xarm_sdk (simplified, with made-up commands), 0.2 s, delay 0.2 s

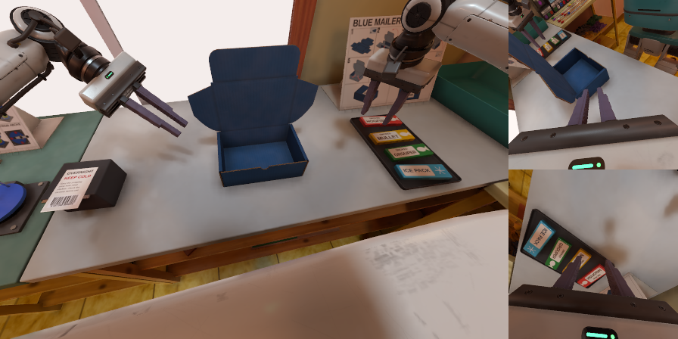R 480 -480 111, 7 -28 -96, 91 41 -5, 58. L 509 87 150, -32 -67 -67, -77 60 -24, 20. Base. Head -14 54. Camera 141 -17 429, 57 -14 -81, -23 -97 0
right.set_servo_cartesian([479.8, -479.6, 111.4, -177.0, 16.4, 115.4])
right.set_gripper_position(383)
left.set_servo_cartesian([509.0, 87.3, 150.1, -160.7, -44.6, -141.7])
left.set_gripper_position(136)
base.move(0.0, 0.0, 0.0)
head.move(-13.6, 53.9)

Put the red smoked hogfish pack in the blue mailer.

right.set_servo_cartesian([531.2, -583.5, 85.1, -179.2, 19.4, 89.8])
left.set_servo_cartesian([549.9, 102.0, 163.4, -167.6, -65.4, -114.6])
head.move(-13.7, 53.9)
